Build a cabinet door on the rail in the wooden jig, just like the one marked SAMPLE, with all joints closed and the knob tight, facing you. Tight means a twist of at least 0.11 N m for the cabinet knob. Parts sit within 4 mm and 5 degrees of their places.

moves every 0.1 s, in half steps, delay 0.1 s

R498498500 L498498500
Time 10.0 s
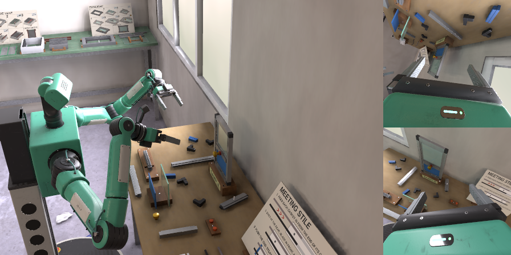C530 R478712596573554542565464433110e430751510 L474751745551556435570517570110e379785790

L502498502495494507500
L507500505488484520500
L513500506480474533500
L519500510472466542500
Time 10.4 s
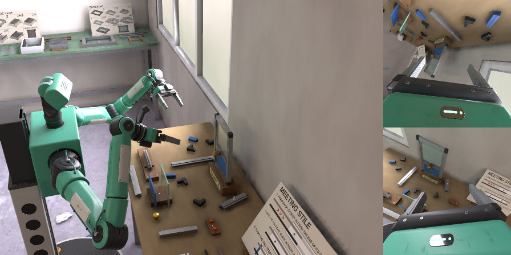C530 R478712596573554542565464433110e430751510 L475751746551557435562528573110e380784790

L524502513469460547500
L530504514468458549500
L532504514470456549500
L534508514470456549460
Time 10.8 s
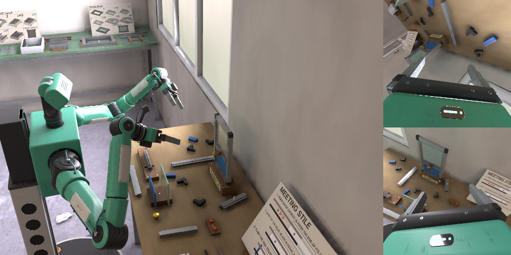C530 R478712596573554542565464433110e430751510 L481752748549560436525560576110e384781789

L534510516471456547460
R496498501 L536514517471456547460e530488483
L537518517471454547464e530490481
L539522518471452547500
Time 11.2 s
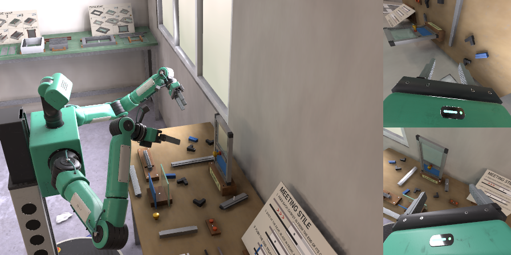C530 R478712596573554542565464433110e430751510 L489755751546564438478576561049e389777787

L537526517473452546500
L537532519473452546500
L537538517473452546500
L537544517473452546500
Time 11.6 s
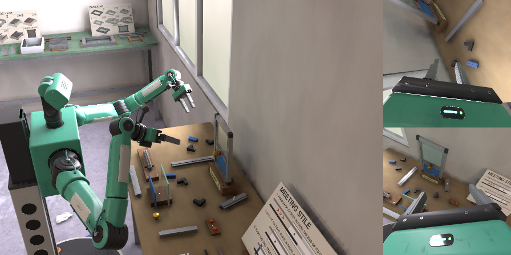C530 R478712596573554542565464433110e430751510 L498761755544567441436570531042e394775784

L536552517473450546500
L534558516473450546500
L532564516474450544500
L532572516475448544500
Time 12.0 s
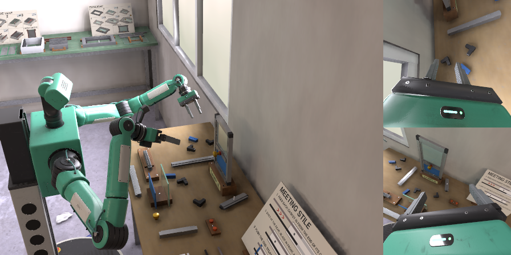C530 R478712596573554542565464433110e430751510 L506773759542570442411546492042e398774780

L528582513476448542500
L526588513478450543500
L519582510481456537500e519518473
L513566508485464528500
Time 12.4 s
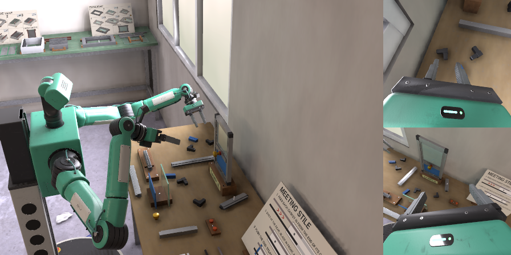C530 R478712596573554542565464433110e430751510 L512790761539573445412512454042e402777776

L505542505491478517500
L501516504
L498502502500498502500
hold
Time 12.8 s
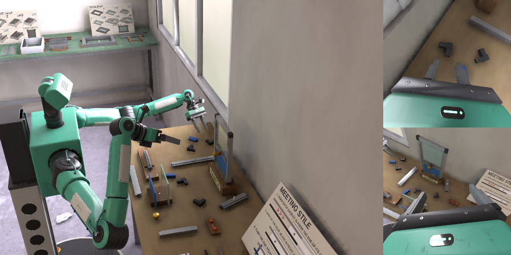C530 R478712596573554542565464433110e430751510 L514798762539574446419500442042e403779773

hold
L501504492
L510516479
L516528468498502500500
L516530466
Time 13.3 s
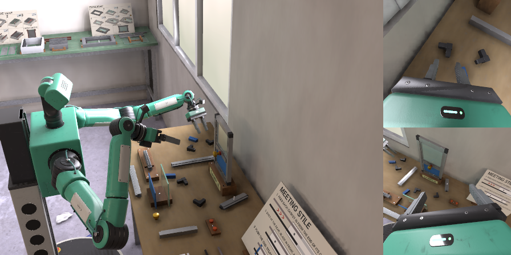C530 R478712596573554542565464433110e430751510 L515800760539575446419500442042e404780772

L513530472
L512526478
L509522483
L506516487
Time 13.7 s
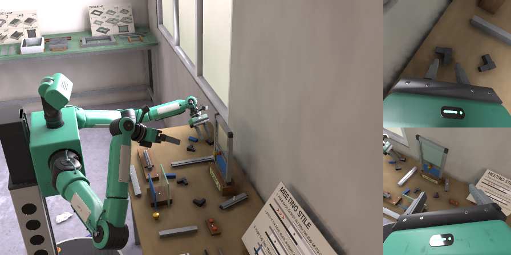C530 R478712596573554542565464433110e430751510 L518806754538574445418499443042e407782768

L504510491
hold
hold
L498498502
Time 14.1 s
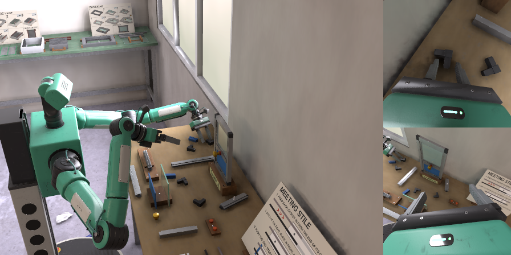C530 R478712596573554542565464433110e430751510 L520809752538574445418499443042e408782766

hold
L498498500500500498460
L496498501500500498460
L496498501500500500467
hold
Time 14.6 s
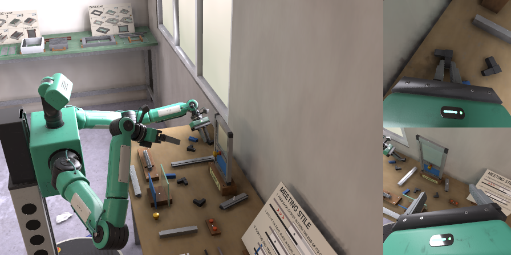C530 R478712596573554542565464433110e430751510 L520809752539574445418500442015e407783766

L498492500
L498472500
L498452502
L498442502
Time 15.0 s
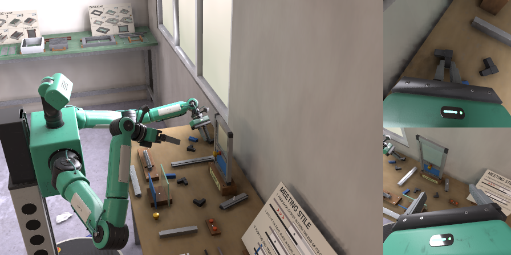C530 R478713596573554542565464433110e430751510 L520806752538574445418500443014e408782767

L496450499
L496470499
hold
L498498502
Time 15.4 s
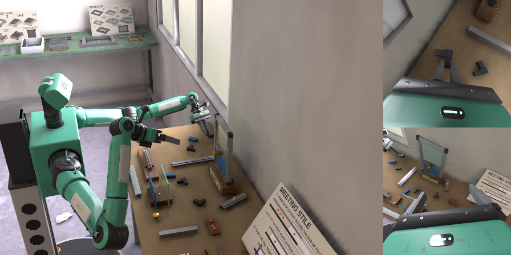C530 R478712596573554542565464433110e430751510 L520798752538574445418500443014e408778768

hold
L498492500
L498474500
L498450500
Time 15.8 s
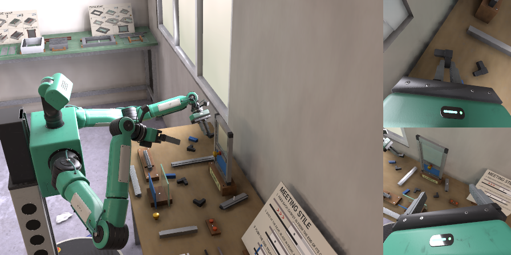C530 R478712596573554542565464433110e430751510 L520797752538574445418500443014e409777768

L496424499
L496410499
L498400502
L498400502e523444488
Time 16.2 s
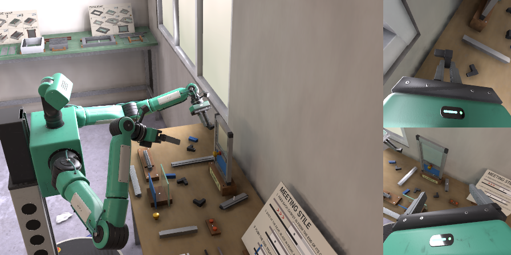C530 R478712596573554542565464433110e430751510 L520781752538574445418500443014e410771769

L498402500
L498412500
L498428502
L496450501
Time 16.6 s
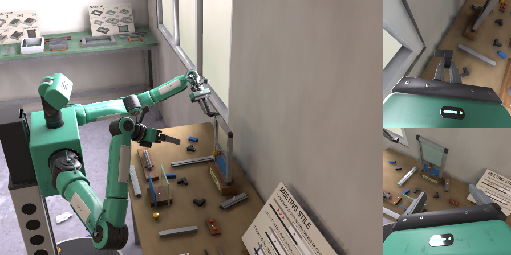C530 R478712596573554542565464433110e430751510 L520762752538574445418500443014e414759767

L496474499
hold
hold
L498498502
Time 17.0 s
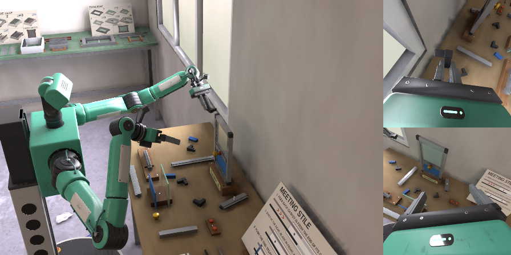C530 R478712596573554542565464433110e430751510 L520758752538574445418500443014e415755767

hold
hold
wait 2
L494498501
hold
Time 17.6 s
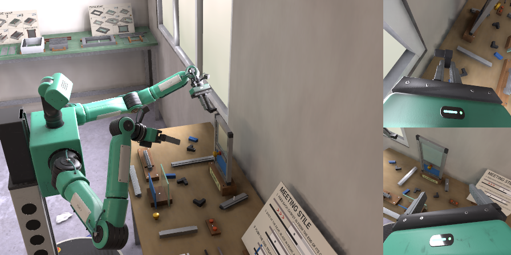C530 R478712596573554542565464433110e430751510 L520758752538574445418500443014e415754766

hold
L496498501
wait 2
R498496502 L496494501
R498488502e504492503 L496488501e503488496
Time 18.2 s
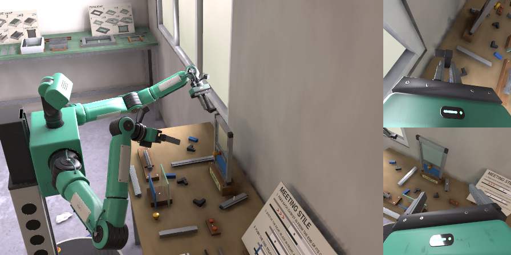C530 R478712596573554542565464433110e430751510 L520757752538574445418500443014e415755767

R496476501e502480502 L496478501e505476497
R496466501e502470500 L496466501e503466494
R496458501e502462502 L496456501e503456494
R498450502e505456505 L498450500e503448494
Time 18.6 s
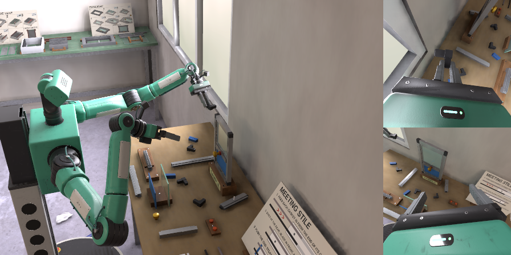C530 R478707596573554542565464433110e430747510 L519752752538574445418500443014e415751767

R498442502e511452508 L498444500e505442495
R496448501e511458508 L496448501e505448495
R496450501e509458506 L496450501e503450494
R498450502e505456505 L496450499e503450494
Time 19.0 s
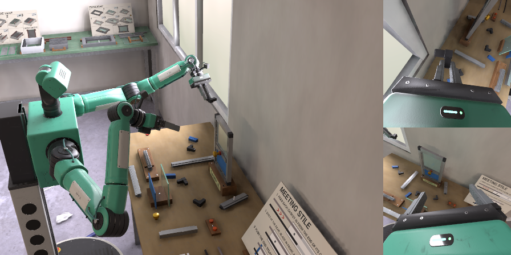C530 R478697596573554542565464433110e431737511 L520742752538574445418500443014e415741767

R498450502e504454503 L496450499e503448496
R496452501e502454500 L496452501e503450496
R496456501e504460503 L498456502e503454494
R496460501e504466503 L498462502e503460494
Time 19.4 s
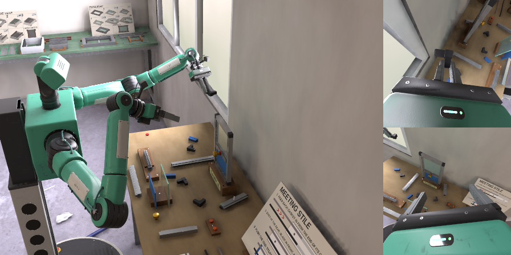C530 R478687596573554542565464433110e432727511 L520732752538574445418500443014e415731767

R498466502e504470503 L498466502e503462494
R498462502e502464502 L496460501e503458496
R496458501e502462500 L496456499e503456494
R496460501e502464500 L496462501e503460494
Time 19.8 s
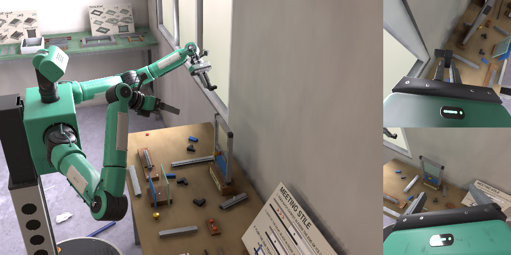C530 R478679596573554542565464433110e432719511 L520724752538574445418500443014e415723767

R496460501e504464503 L496462501e503460494
R498460502e504464503 L496460501e503458496
R498462502e504466503 L496460501e503458494
R496456501e504462503 L496456501e503454494
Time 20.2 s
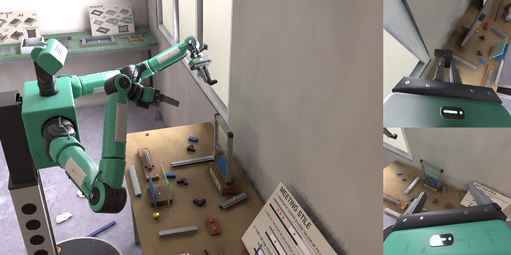C530 R478671596573554542565464433110e432711511 L520716752538574445418500443014e415715767

R496454501e502456502 L496454499e503450494
R496452501e502456502 L496452499e503448496
R496452501e502454502 L496452501e503448496
R496454501e498456500 L496456501e503454496
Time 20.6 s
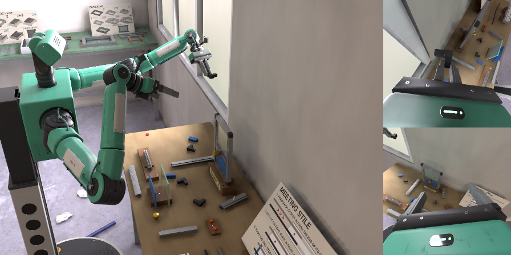C530 R478662596573554542565464433110e431702511 L520707752538574445418500443014e415706767

R496462501e498464498 L496464501e503462494
R498474502e494472497 L496474501e503470494
R498484502 L496484501e503478496
hold
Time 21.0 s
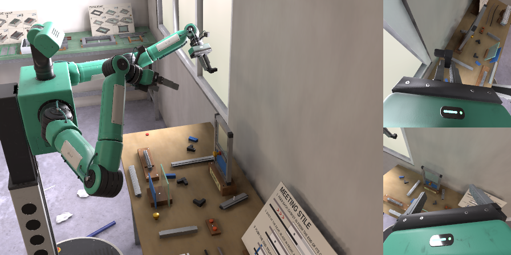C530 R478655596573554542565464433110e430694510 L520700752538574445418500443014e415698767

hold
hold
hold
hold
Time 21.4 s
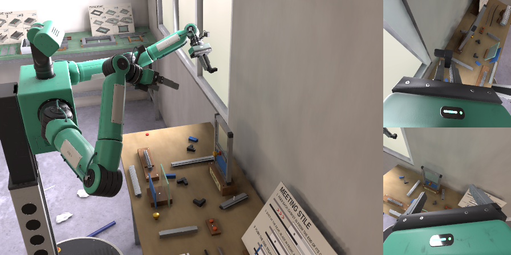C530 R478655596573554542565464433110e430693510 L520700752538574445418500443014e414698767

B500498500
B499492500
B498483499
B497474498
B497465498
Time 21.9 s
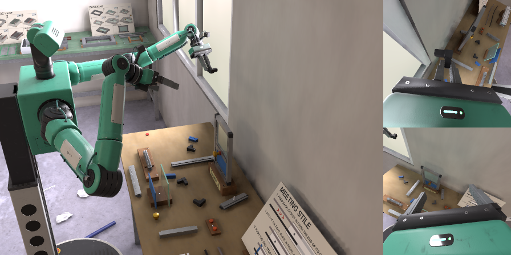C530 R478655594573554542565463433110e431693507 L520700750538574445418500443014e415698764

B496456498
B495449497
B494443497
B494438497
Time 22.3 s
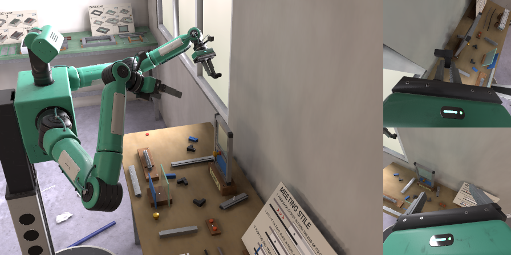C530 R482655575573554541565464433110e433693489 L525700731538574444418500443014e420698746

B494433497
B493431496
B493429496
B493429496
